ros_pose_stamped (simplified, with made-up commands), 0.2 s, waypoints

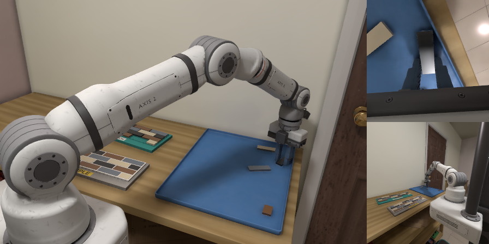R 680 -374 20, 0 0 -100, -39 -92 0, 21. Base. Camera -263 -399 549, 84 34 -42, 39 -92 4
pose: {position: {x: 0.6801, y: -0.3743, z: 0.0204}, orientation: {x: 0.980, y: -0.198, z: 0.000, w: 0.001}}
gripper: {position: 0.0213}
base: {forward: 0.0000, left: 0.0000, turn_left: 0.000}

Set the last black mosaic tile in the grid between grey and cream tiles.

pose: {position: {x: 0.6802, y: -0.3743, z: 0.0238}, orientation: {x: 0.980, y: -0.198, z: 0.000, w: 0.001}}
gripper: {position: 0.0000}
base: {forward: -0.0001, left: 0.0000, turn_left: 0.001}
